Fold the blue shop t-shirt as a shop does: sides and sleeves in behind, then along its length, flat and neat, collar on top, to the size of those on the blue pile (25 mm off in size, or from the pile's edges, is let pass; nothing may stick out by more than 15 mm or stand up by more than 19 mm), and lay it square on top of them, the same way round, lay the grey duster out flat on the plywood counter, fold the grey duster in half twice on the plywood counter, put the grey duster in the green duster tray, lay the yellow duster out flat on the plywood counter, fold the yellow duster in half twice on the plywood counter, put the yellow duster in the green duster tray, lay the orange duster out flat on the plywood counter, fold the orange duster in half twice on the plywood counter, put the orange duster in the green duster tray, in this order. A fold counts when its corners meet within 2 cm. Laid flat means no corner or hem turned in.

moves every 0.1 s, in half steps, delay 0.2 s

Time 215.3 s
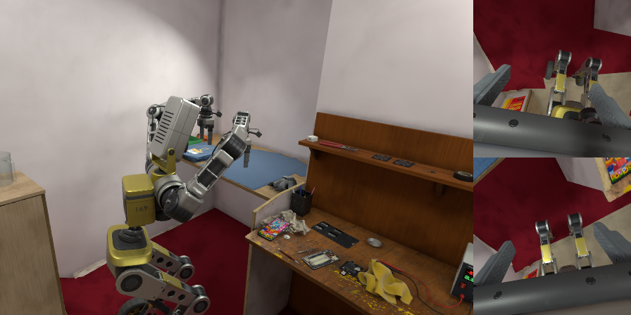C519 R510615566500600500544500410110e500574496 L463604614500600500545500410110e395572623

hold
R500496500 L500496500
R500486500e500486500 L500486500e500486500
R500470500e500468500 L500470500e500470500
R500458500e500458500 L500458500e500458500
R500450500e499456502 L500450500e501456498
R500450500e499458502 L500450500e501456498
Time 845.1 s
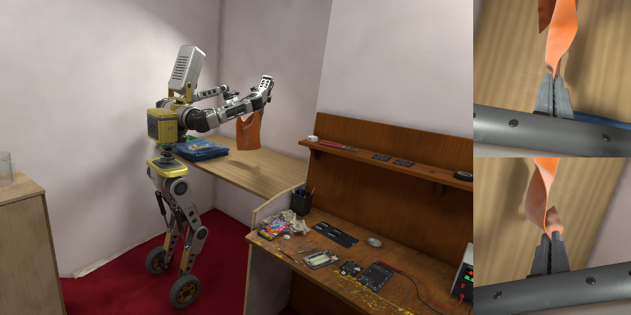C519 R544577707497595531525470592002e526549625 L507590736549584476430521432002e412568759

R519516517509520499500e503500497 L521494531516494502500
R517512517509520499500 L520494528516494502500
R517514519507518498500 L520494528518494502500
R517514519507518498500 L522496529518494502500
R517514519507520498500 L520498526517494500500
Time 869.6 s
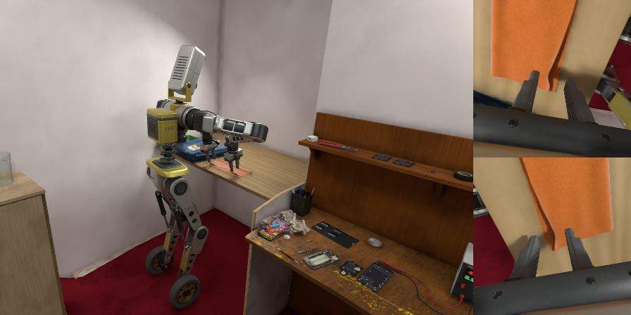C519 R506657654513597521573476564036e531579582 L467656690521597514433525430036e428595749

R501486515497522508500 L501460526494500504500
R498490518495528507500 L500460536494500504500
R495492526495532507500 L499458551496500505500
R494494530495532507500 L499458561496500505500
R490494535495532507500 L501460570496500505500
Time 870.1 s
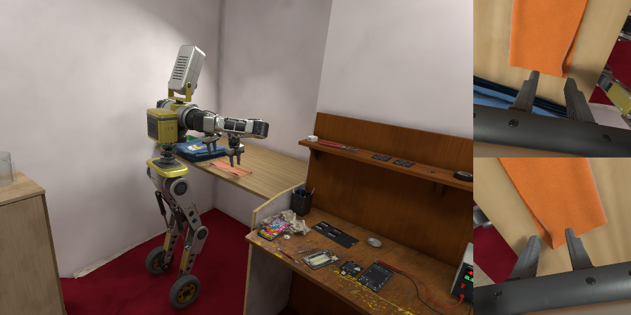C519 R506652657510598516585483550036e532577587 L468646697517598509432518429036e423587754

R487494538496532505500 L499464574494500504500
R483496541498532506500 L499468574494500504500
R481496542498532506500 L502472573496500505500
R481496542495532507500e498500561 L504478567497500503500
R479498541495532507500e497498556 L504482565497498503500
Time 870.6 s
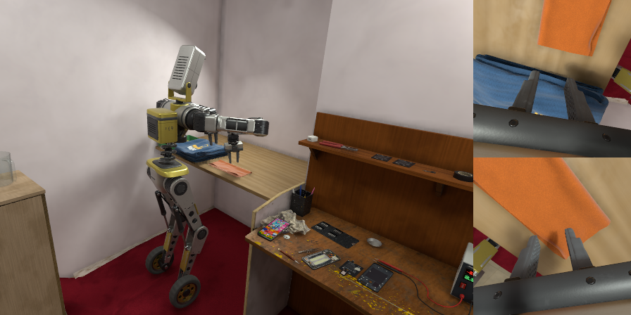C519 R503650667508599510597490522036e534578601 L468635715512599505431512429036e407580761

R475498540498532506500 L503484565
R474498537498532506500 L503484563497500501500
R472500537497530503500 L506486561497500501500
R467504539497530501500 L507488564497500501500
R463506544499530502500 L507490564497500503500
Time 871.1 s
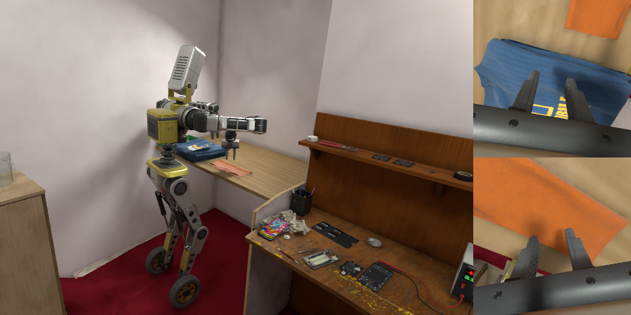C519 R497650678504600504600496491036e533579616 L469630733510600501431508428036e398578763

R461508545499530502500 L507490564497500503500
R458510547497530501500 L508494562497500501500e497488501
R456510546497530501500 L507496558497500501500e498492499
R457512542500530500500 L504498537
R461514539500530500500 L502500511
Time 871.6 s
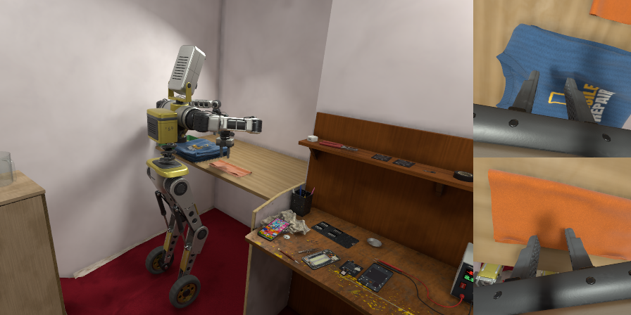C519 R487651690504600501593497463036e527583633 L471627750508600498431504428036e395576763

R466514537497530501500
R470514532497528501500
R474512525500520500500e477508530
R478514520500510500500e481504523
R481516517500506500500 L500500500
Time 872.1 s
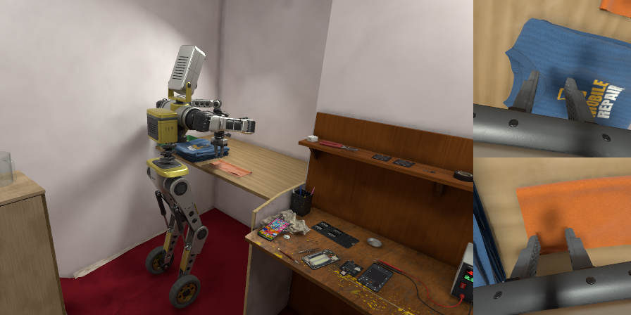C519 R477655700503600497579496439036e519587646 L472627755507600497431503428036e396576763

R484518516500506500500
R487518512501506498500
R490516509501504498500
R494510504500502500500
hold
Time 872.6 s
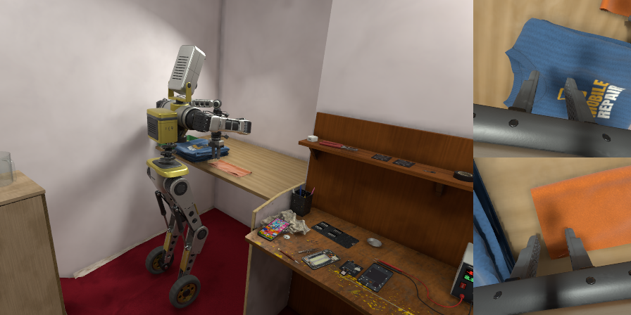C519 R472659705503600497574495433036e514590652 L472627755507600498431503428036e396576763

R499500502
hold
R500502500
R500510500
R502518501
R502520501
